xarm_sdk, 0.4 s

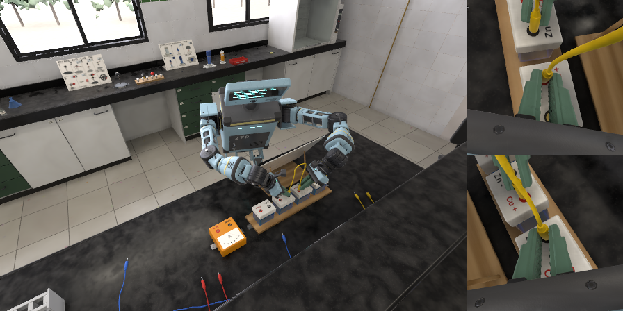R 638 72 117, -2 72 -69, 100 6 3, 10. L 612 155 120, 0 -65 -76, -100 -1 0, 10. Base. Camera 1342 -262 956, -77 10 -63, 15 99 -3
right.set_servo_cartesian([637.5, 72.0, 117.0, 177.9, -46.1, 94.8])
right.set_gripper_position(80)
left.set_servo_cartesian([611.7, 154.8, 119.7, 179.8, -40.8, -89.3])
left.set_gripper_position(76)
base.move(0.0, 0.0, 0.0)

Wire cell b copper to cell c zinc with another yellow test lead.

right.set_servo_cartesian([637.6, 72.9, 102.3, 178.5, -45.7, 94.4])
right.set_gripper_position(1)
left.set_servo_cartesian([612.8, 152.9, 104.9, 179.3, -40.1, -89.1])
left.set_gripper_position(7)
base.move(0.0, -0.1, 0.0)
